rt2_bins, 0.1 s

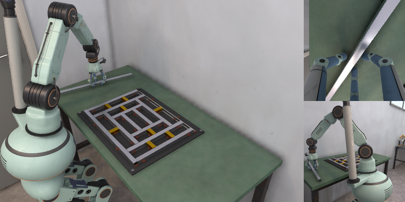R 348 286 12, 1 0 -100, -19 -98 0, 43, tips 0 -30 147, 25 15 147, -25 15 147. Base. Camera -231 -1108 844, 48 67 -56, 80 -60 -3

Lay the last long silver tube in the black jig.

0 128 128 128 128 128 128 194 128 128 128 128 128 128 129 127 128 128 128 128
